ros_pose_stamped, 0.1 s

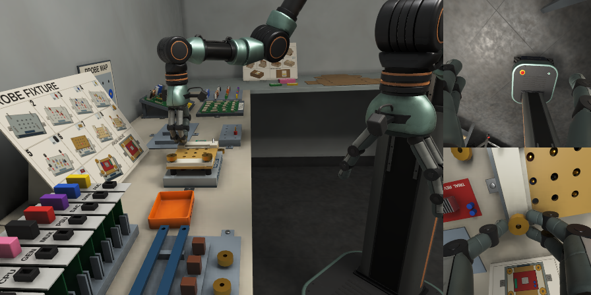R 533 -364 83, 0 0 -100, 77 63 0, 20, tips 0 -19 144, 12 19 146, -12 18 145. L 484 183 114, 0 0 -100, 0 -100 0, 126, tips 0 75 145, 12 -74 147, -12 -74 147. Base. Camera 941 367 348, -56 -75 -35, -79 61 -5
right_pose: {position: {x: 0.5335, y: -0.3644, z: 0.0831}, orientation: {x: -0.427, y: -0.904, z: -0.001, w: 0.002}}
right_gripper: {position: 0.0203}
right_thumb: {thumb_x: 0.0000, thumb_y: -0.0190, thumb_z: 0.1439}
right_index: {index_x: 0.0115, index_y: 0.0187, index_z: 0.1460}
right_middle: {middle_x: -0.0115, middle_y: 0.0181, middle_z: 0.1453}
left_pose: {position: {x: 0.4841, y: 0.1827, z: 0.1141}, orientation: {x: -1.000, y: 0.000, z: 0.001, w: 0.000}}
left_gripper: {position: 0.1261}
left_thumb: {thumb_x: 0.0000, thumb_y: 0.0751, thumb_z: 0.1454}
left_index: {index_x: 0.0115, index_y: -0.0741, index_z: 0.1465}
left_middle: {middle_x: -0.0115, middle_y: -0.0741, middle_z: 0.1465}
base: {forward: 0.0000, left: 0.0000, turn_left: 0.000}

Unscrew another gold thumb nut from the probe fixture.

right_pose: {position: {x: 0.5333, y: -0.3639, z: 0.0830}, orientation: {x: -0.639, y: -0.769, z: -0.001, w: 0.003}}
right_gripper: {position: 0.0192}
right_thumb: {thumb_x: 0.0000, thumb_y: -0.0187, thumb_z: 0.1442}
right_index: {index_x: 0.0115, index_y: 0.0185, index_z: 0.1458}
right_middle: {middle_x: -0.0115, middle_y: 0.0171, middle_z: 0.1456}
left_pose: {position: {x: 0.4839, y: 0.1827, z: 0.1142}, orientation: {x: -1.000, y: 0.000, z: 0.000, w: 0.000}}
